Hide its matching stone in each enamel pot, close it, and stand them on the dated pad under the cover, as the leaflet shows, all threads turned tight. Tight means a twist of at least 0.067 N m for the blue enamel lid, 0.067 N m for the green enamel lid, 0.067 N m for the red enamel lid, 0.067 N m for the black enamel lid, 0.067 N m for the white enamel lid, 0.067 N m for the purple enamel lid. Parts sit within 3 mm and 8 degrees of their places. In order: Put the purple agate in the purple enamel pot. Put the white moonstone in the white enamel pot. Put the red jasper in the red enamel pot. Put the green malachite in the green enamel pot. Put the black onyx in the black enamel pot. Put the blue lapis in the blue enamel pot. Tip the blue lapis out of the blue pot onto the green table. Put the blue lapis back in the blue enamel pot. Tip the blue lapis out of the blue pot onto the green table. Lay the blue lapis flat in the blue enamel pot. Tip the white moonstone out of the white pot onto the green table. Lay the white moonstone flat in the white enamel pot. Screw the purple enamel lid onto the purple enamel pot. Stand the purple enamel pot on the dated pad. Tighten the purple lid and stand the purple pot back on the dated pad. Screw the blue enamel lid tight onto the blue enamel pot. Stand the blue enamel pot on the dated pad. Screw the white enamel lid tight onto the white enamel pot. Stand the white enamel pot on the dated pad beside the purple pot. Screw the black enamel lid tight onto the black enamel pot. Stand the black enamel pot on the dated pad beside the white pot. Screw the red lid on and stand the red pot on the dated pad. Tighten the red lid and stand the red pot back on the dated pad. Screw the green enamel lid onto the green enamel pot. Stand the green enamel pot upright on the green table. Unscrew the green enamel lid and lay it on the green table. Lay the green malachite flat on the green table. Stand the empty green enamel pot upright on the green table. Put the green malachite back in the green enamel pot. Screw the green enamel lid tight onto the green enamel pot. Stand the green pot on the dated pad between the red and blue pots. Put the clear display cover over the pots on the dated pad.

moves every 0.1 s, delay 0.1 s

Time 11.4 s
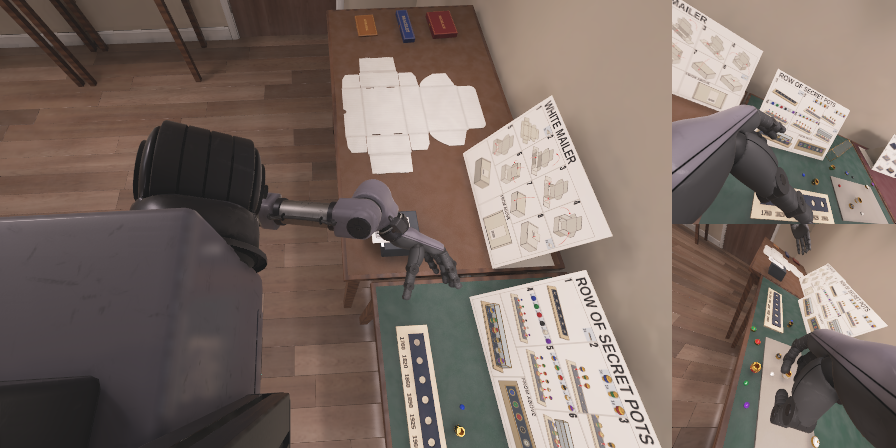C567 R550691120500600500532500595011t516528608i523565609m505543575r489540566l473538560e475604099 L552661281514543411406477474096t515512623i526395624m505394625r484394622l460398603e439642319 E587567

R500519500e500518498 L500519500e500521501
R500515500e502511495 L500514500e500520503
R500507500e502504496 L500506500e500512503
hold
hold
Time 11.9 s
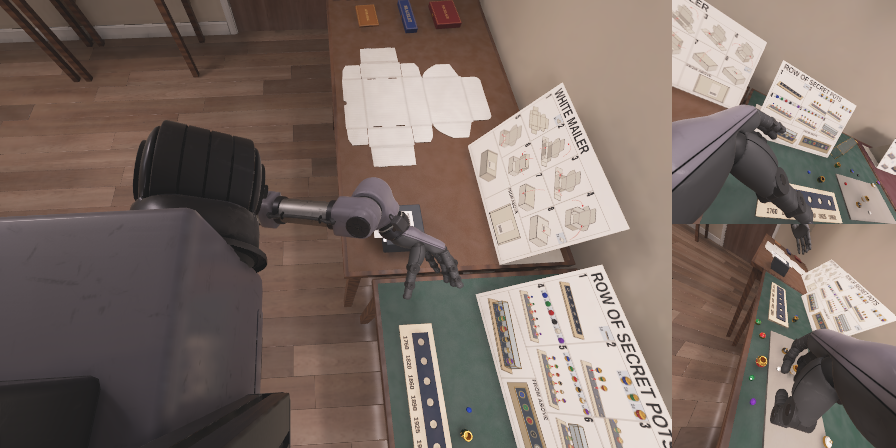C567 R546692124500600500533500594011t516528608i523565609m505543575r489540566l473538560e471604103 L550661285513543411406477475096t515512623i526395624m505394625r484394622l460398603e438645326 E587567

hold
hold
L500501500
E492499
E473498
E446496
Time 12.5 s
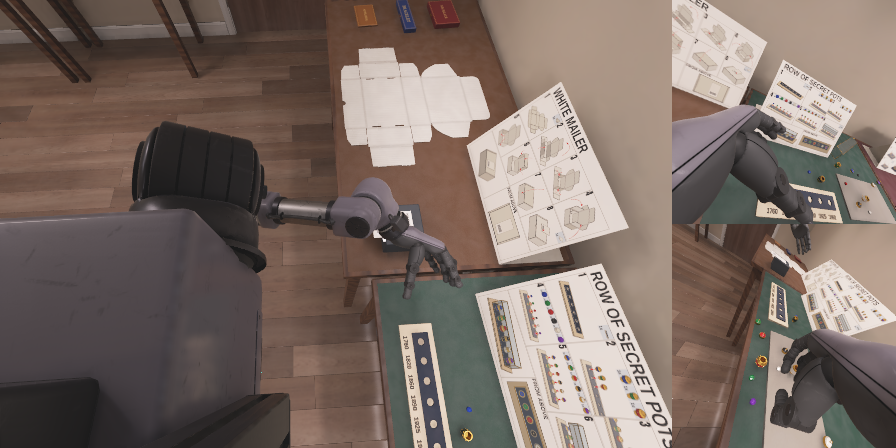C567 R546692124500600500533500594011t516528608i523565609m505543575r489540566l473538560e471604103 L550661285513543411406477475096t515512623i526395624m505394625r484394622l460398603e438644325 E586567

E415495
E386493
E361491
E342489
E330488
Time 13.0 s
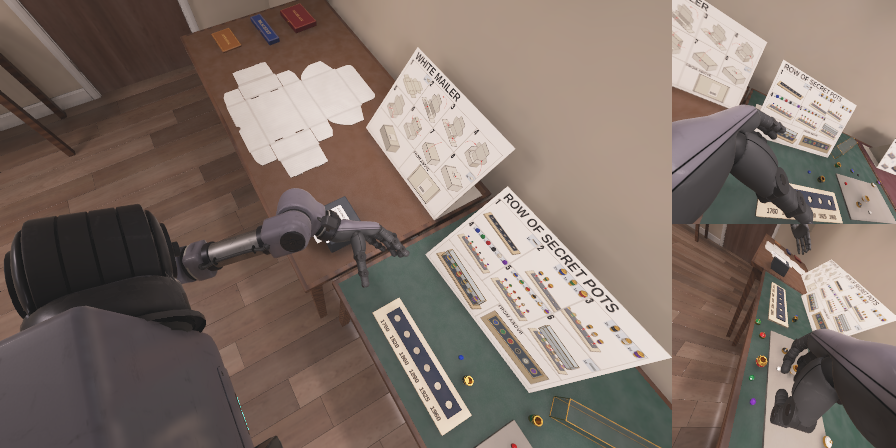C566 R591685151500600500490500599011t516528608i523565609m505543575r489540566l473538560e532597100 L526655298550543425426477437096t515512623i526395624m505394625r484394622l460398603e407638287 E557565

E327488
E330489
E340489
E357490
E379492
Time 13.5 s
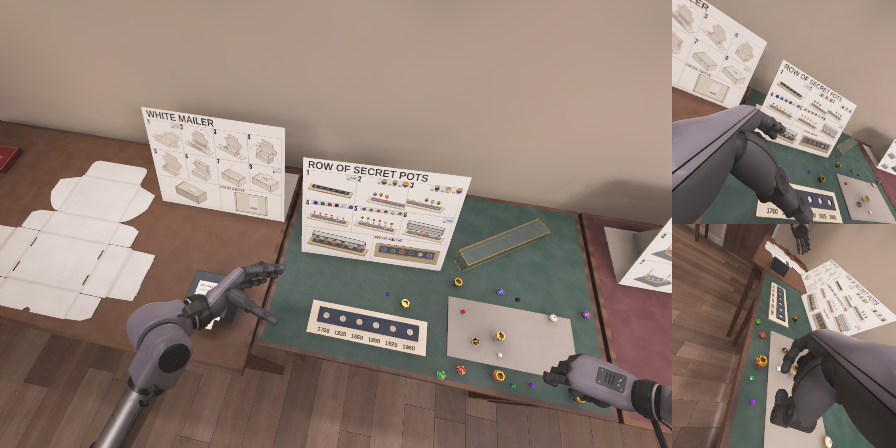C562 R623690249500600500417500556011t516528608i523565609m505543575r489540566l473538560e624602171 L468659294590543490500477403096t515512623i526395624m505394625r484394622l460398603e401642196 E506562

E407494
E439496
hold
hold
hold
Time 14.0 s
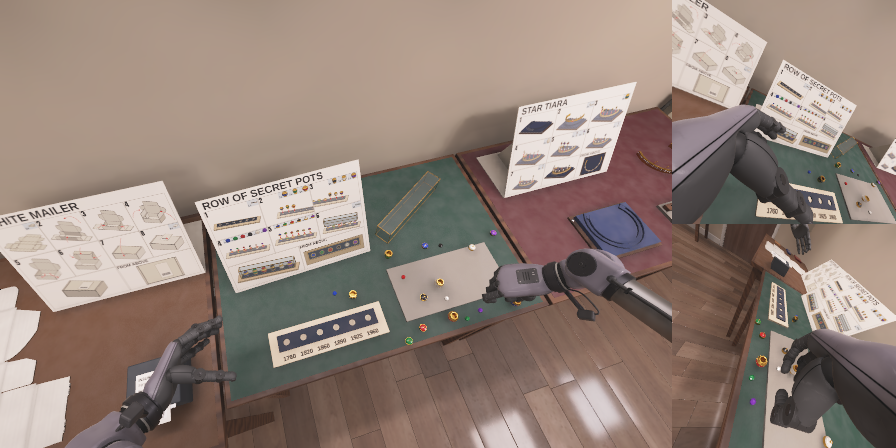C560 R602689306500600500401500511011t516528608i523565609m505543575r489540566l473538560e639601237 L444659273584543533545477414096t515512623i526395624m505394625r484394622l460398603e430642155 E483560

hold
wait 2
R500501500
R500507500
R499516501
R499526501
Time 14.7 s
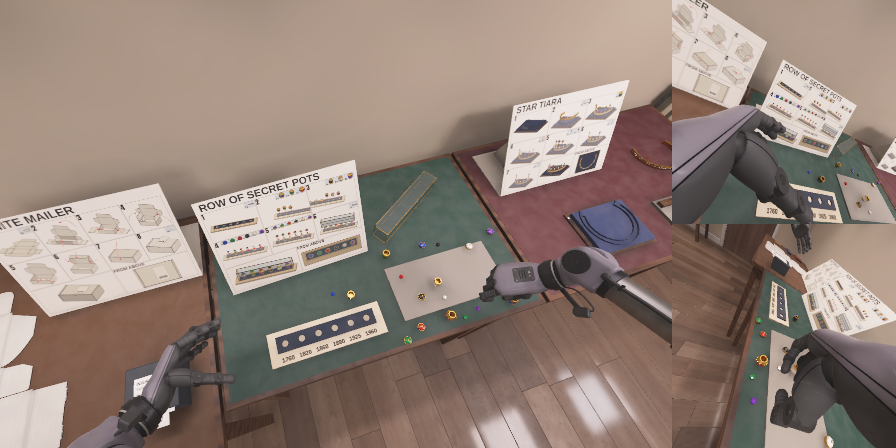C561 R600693306500600500400500508011t516528608i523565609m505543575r489540566l473538560e639605238 L443661269583543535548477415096t515512623i526395624m505394625r484394622l460398603e432644150 E483560

R498534501
R498537501
R498536501
R499529501
R499522501
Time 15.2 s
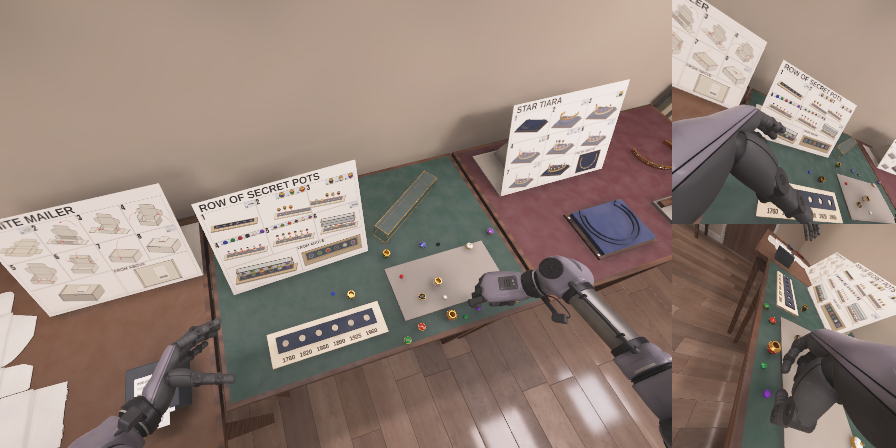C561 R599711307499600500400499508011t516528608i523565609m505543575r489540566l473538560e624627236 L443661269583543535548477415096t515512623i526395624m505394625r484394622l460398603e433644150 E483560

R500512500
R500504500
hold
hold
hold
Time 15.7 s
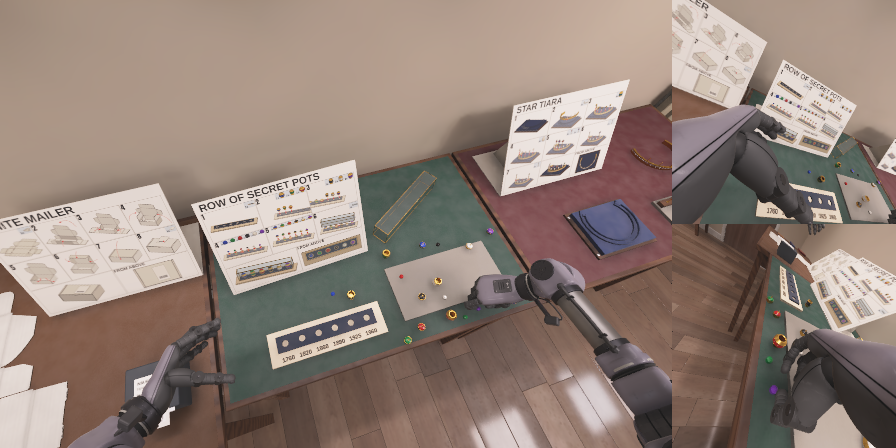C561 R599714307500600500400500508011t516528608i523565609m505543575r489540566l473538560e622630236 L443661269583543535548477415096t515512623i526395624m505394625r484394622l460398603e433644150 E483560

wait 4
R500505501
R500510502
R500512501
R500511501
R500508500500500499500
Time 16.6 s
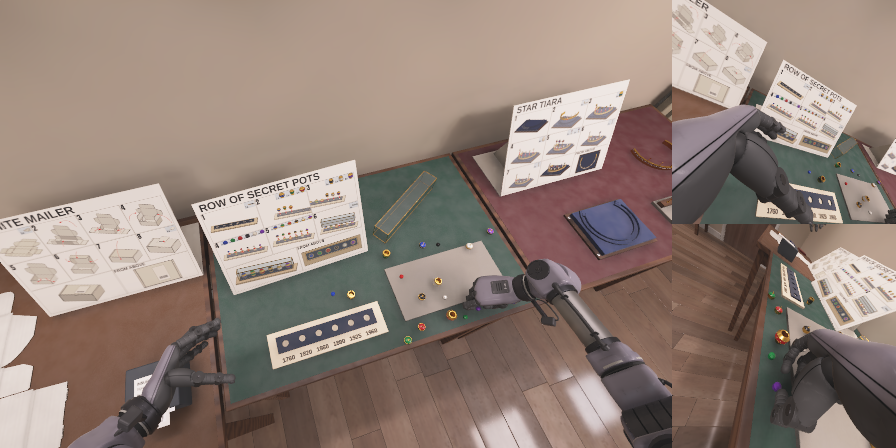C561 R599718307500600500400500508011t516528608i523565609m505543575r489540566l473538560e619632238 L443661269583543535548477415096t515512623i526395624m505394625r484394622l460398603e433644150 E483560

R499507500
R500506500
R501506500
R500504500
Ri500500501
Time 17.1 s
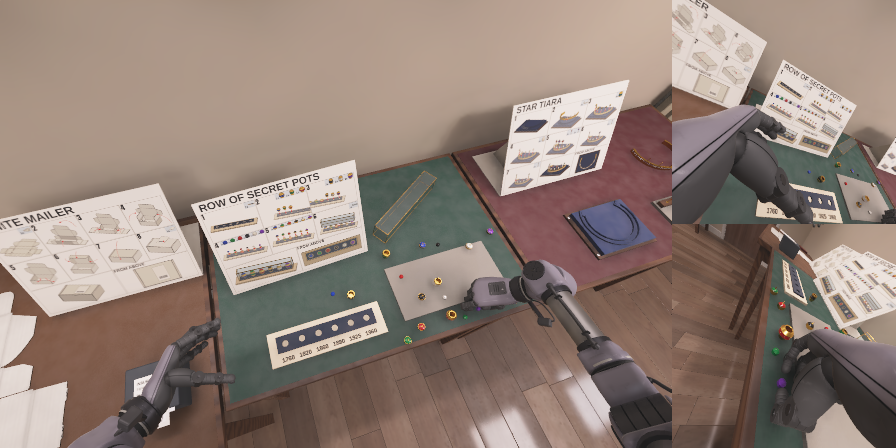C561 R599721307500600500400500508010t516529607i523565608m505543575r489540566l473538560e616634239 L443661269583543535548477415096t515512623i526395624m505394625r484394622l460398603e433644150 E483560

Rt499499501
Ri500501502
Rt499500501i500500501
R500500500t499504501i499496501
R500497499
Ri500496501
Rt500503500i499495500
Ri499495500
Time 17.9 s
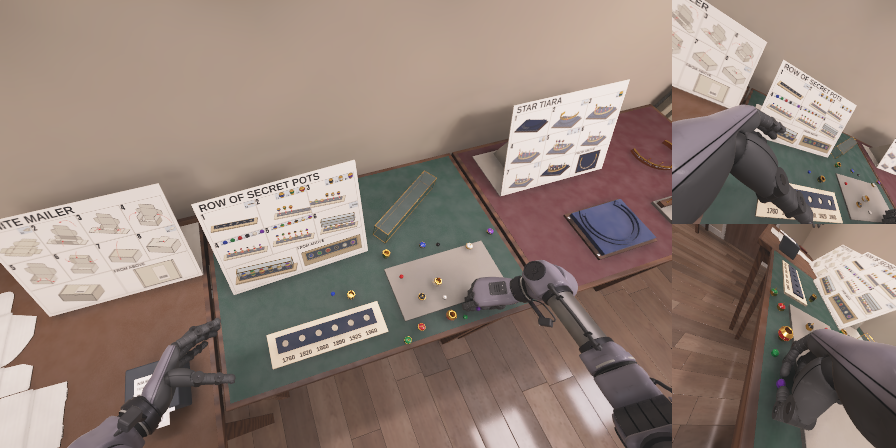C561 R599720307500600500400500508005t515532608i522560610m505543575r489540566l473538560e617633238 L443661269583543535548477415096t515512623i526395624m505394625r484394622l460398603e432644150 E483560

Rt500503500i499495500
Rt500503500i499495500
Rt500500499i500499499m500500499
R500499500t501503498i500497497m500500498r500501498l500500498
R501494500m500500497r500500497
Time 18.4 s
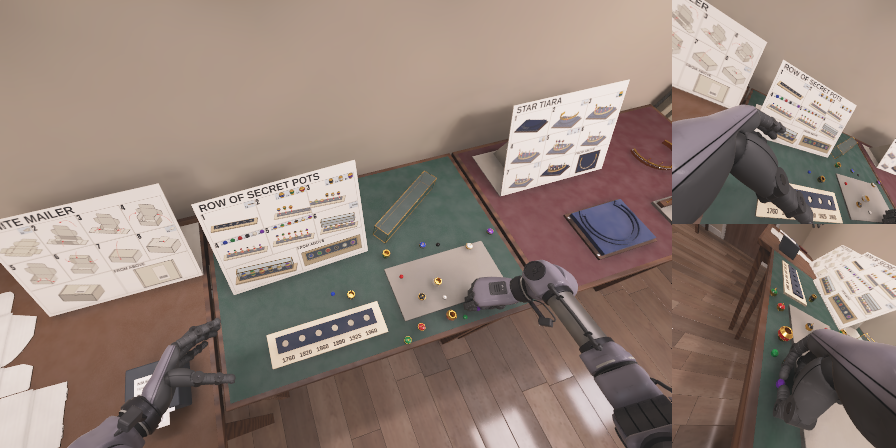C561 R599720307500600500400500508001t515534608i522555610m505543574r489540566l473538560e617633238 L443661269583543535548477415096t515512623i526395624m505394625r484394622l460398603e433644150 E483560

R502489501500501500500t501505498i500496498m500500497r500500497l500500497
R507485503500506500500i500495498m500500497r500500497
R511484504500513500500t501506498m500500497r500500497l500500498
R518486506500523500500t501507497i500494497m500500497r500500497l500500498
R523489508500532501500t501508497i499493497m500500497r500500497l500500498
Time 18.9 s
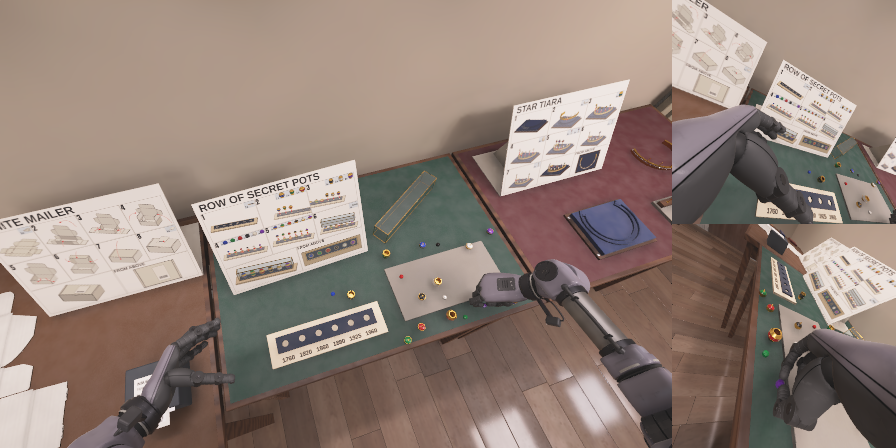C561 R602714308501600500402501521000t515534608i522555609m505544569r489540561l473538556e623628236 L443661269583543535548477415096t515512623i526395624m505394625r484394622l460398603e432644150 E483560

R524493509500536501500
R523495508501538500500m500500497r500501498l500501498
R522497508501539499500
R522497507501539500500m500500497r500501498l500501498
R521497508501539500500
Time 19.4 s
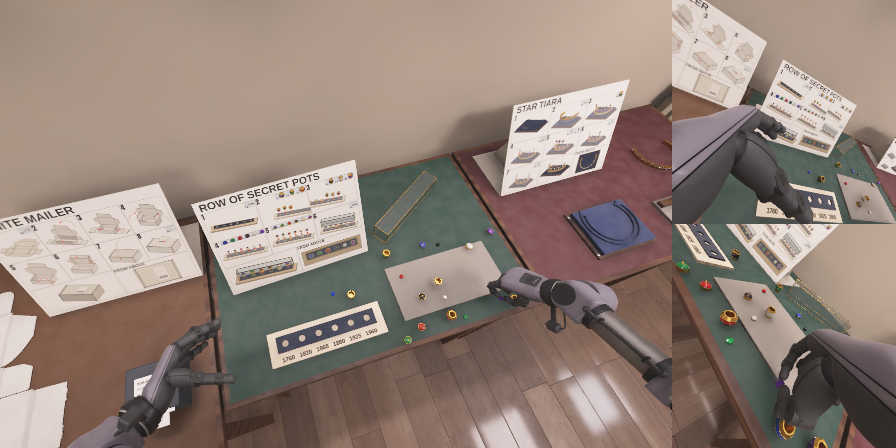C561 R614710313501600499435501576000t515534609i522555610m505544565r488541558l473539553e633618229 L443661269583543535548477415096t515512623i526395624m505394625r484394622l460398603e432644150 E483560

R520497507501538500500
R519498508501538500500m500501499r500502499l500501499
R520498508501538499500
R522499509501539499500
R523499509501539499500
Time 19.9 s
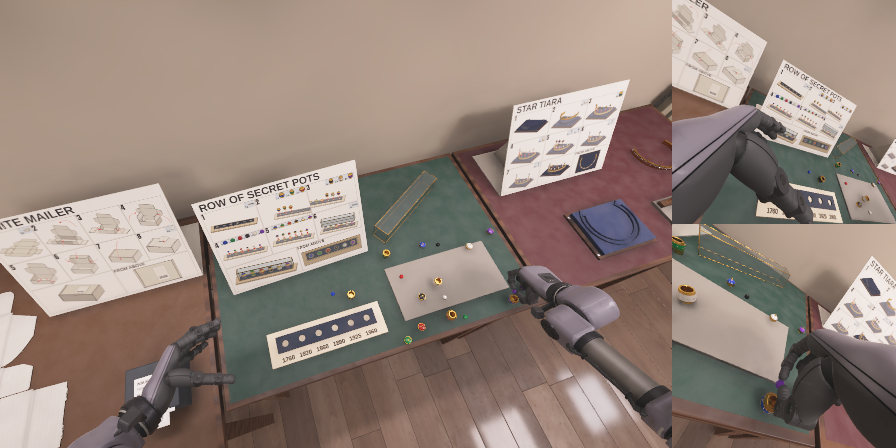C561 R624709317499600499496501600000t515534609i522554610m505545563r488543556l472540551e631621221 L443661269583543535548477415096t515512623i526395624m505394625r484394622l460398603e433644150 E483560

R524501509501537499500
R524502509500534499500
R520505507500528499500
R516506506500521499500
R509506502500512499500
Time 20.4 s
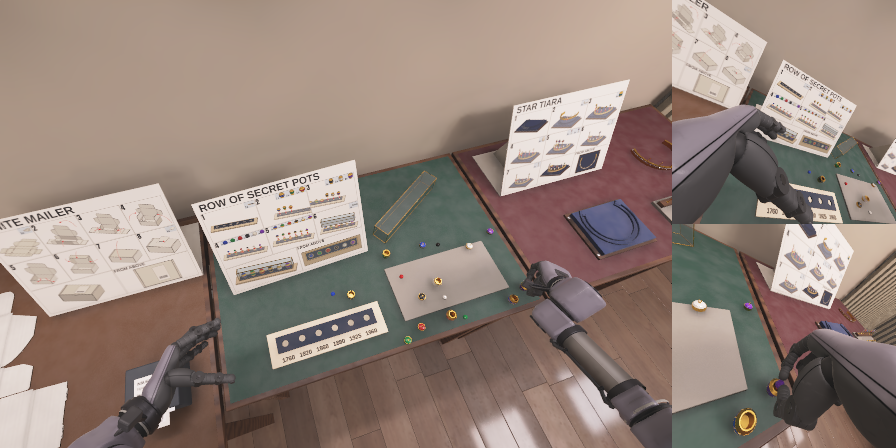C561 R636710321499600500554501584000t515534609i522554610m505545563r488543556l472540551e623630224 L443661269583543535548477415096t515512623i526395624m505394625r484394622l460398603e433644150 E483560

hold
hold
hold
hold
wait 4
R500503501
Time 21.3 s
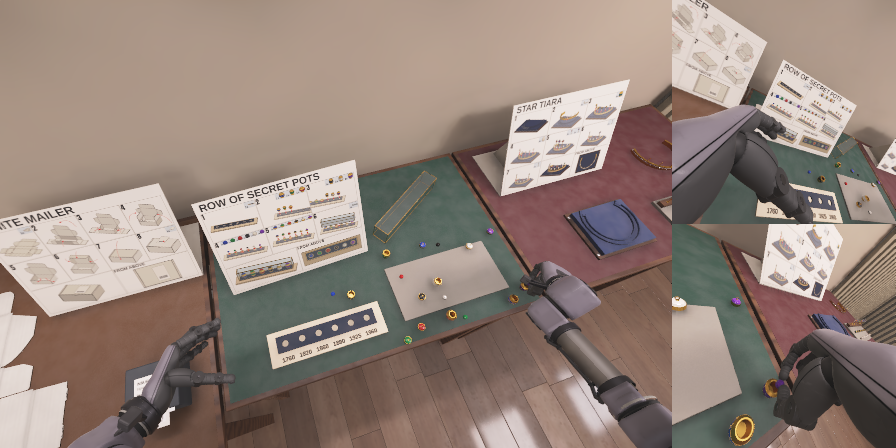C561 R637711321500600500557500582000t515534609i522554610m505545563r488543556l472540551e622631225 L443661269583543535548477415096t515512623i526395624m505394625r484394622l460398603e433644150 E483560

R500506501
R500507501
R500506501
R501505501
R500504500
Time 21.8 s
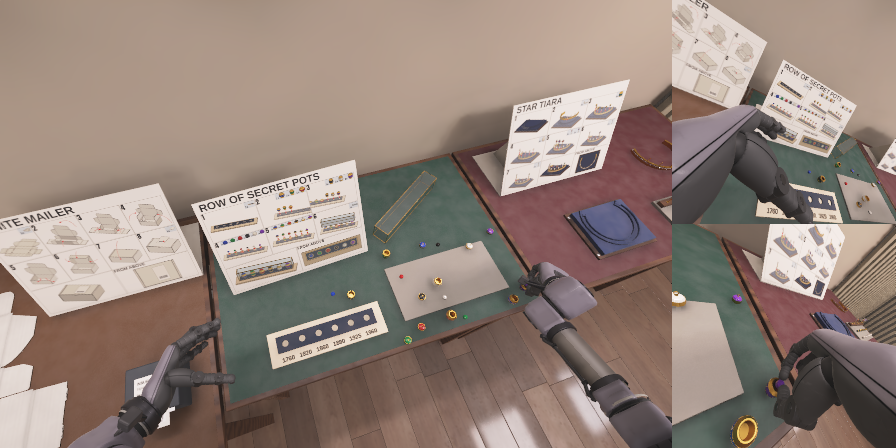C561 R637713322500600500557500582000t515534609i522554610m505545563r488543556l472540551e620633226 L443661269583543535548477415096t515512623i526395624m505394625r484394622l460398603e433644150 E483560

R500503500500500499500
hold
hold
hold
Rt501504498i500496498
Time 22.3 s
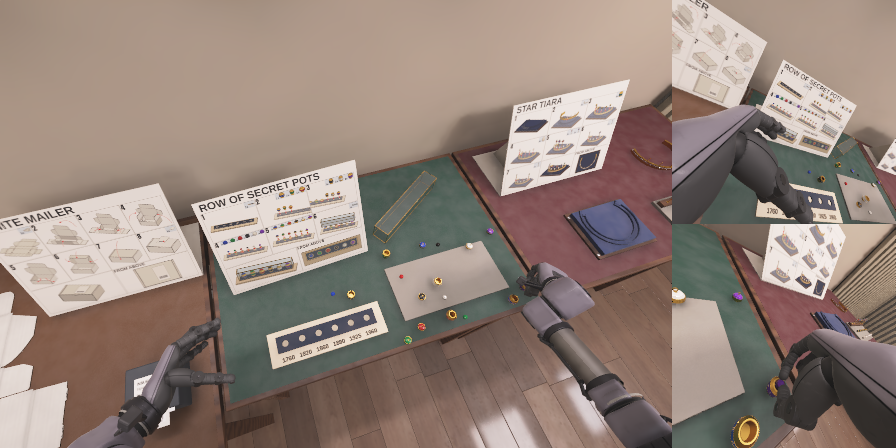C561 R637714322500600500557500582000t515534609i522554610m505545563r488543556l472540551e618634226 L443661269583543535548477415096t515512623i526395624m505394625r484394622l460398603e433644150 E483560

Rt499500500i500499500
Rt500499500i500501500
Rt500499500
Rt500498500i500502500
Rt500498500i500502500
Rt500494500i500506500m500500501
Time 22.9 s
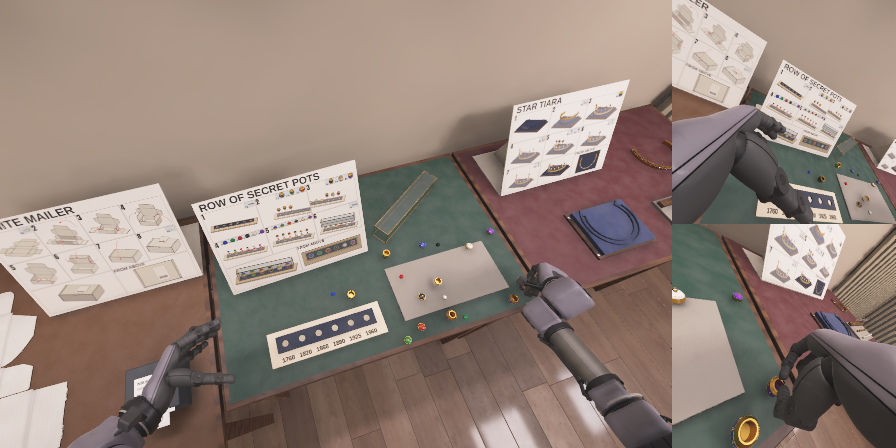C561 R637714322500600500557500582002t515533609i522555610m505545563r488543556l472540551e618634226 L443661269583543535548477415096t515512623i526395624m505394625r484394622l460398603e433644150 E483560

Rt501491500i501509500m500499505r500498504l500499504
Rt501493500m500500506r500499505l501498505
Rt500498500m500500506r500499505l501498506
Rt500501500m500500506r500499505l500499504
Rt500503500m500499505r500499505
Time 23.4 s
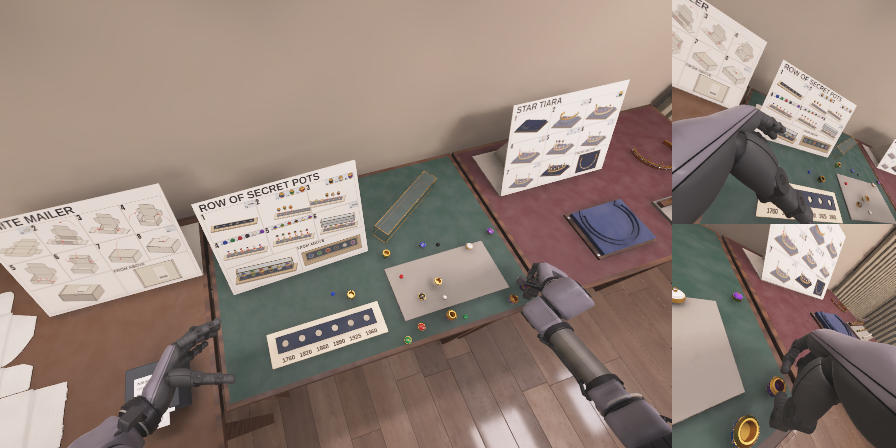C561 R637714322500600500557500582015t515525609i522565610m505544569r488542560l473538556e618634226 L443661269583543535548477415096t515512623i526395624m505394625r484394622l460398603e433644150 E483560

Rr500499504l500500501
Rl500500501
R501495500
R502487501
R508477504
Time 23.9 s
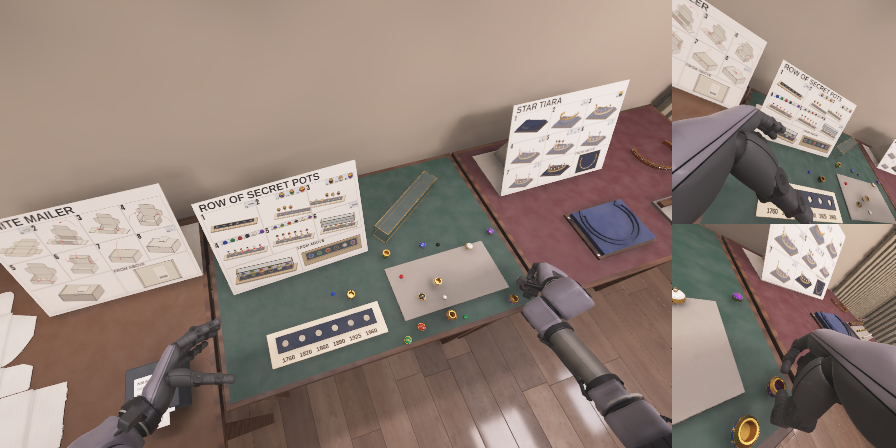C561 R637713322500600500557500582011t515528609i523565610m505543574r489540566l473538559e620633226 L443661269583543535548477415096t515512623i526395624m505394625r484394622l460398603e433644150 E483560

R517470510
R523469514
R522476514
R516485510
hold
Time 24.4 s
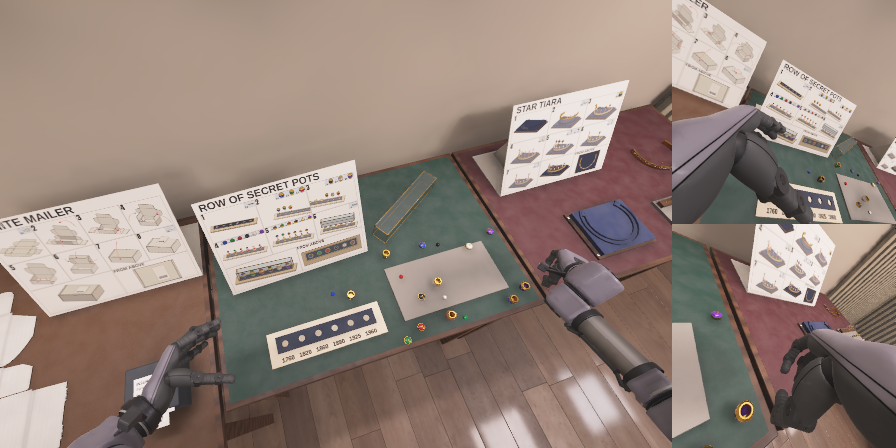C561 R645701327500600500557500582011t515528609i523565610m505543574r489540566l473538559e629623229 L443661269583543535548477415096t515512623i526395624m505394625r484394622l460398603e432644150 E483560

hold
hold
R500500500
hold
hold
R491502498
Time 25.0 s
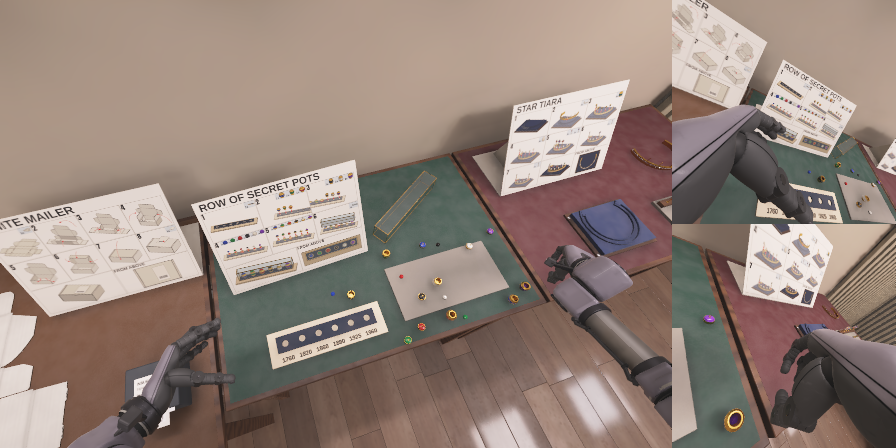C561 R647699328500600500557500582011t515528609i523565610m505543574r489540566l473538559e630622230 L443661269583543535548477415096t515512623i526395624m505394625r484394622l460398603e433644150 E483560

R481503496
R468506494
R461507492
R454508491
R450508490
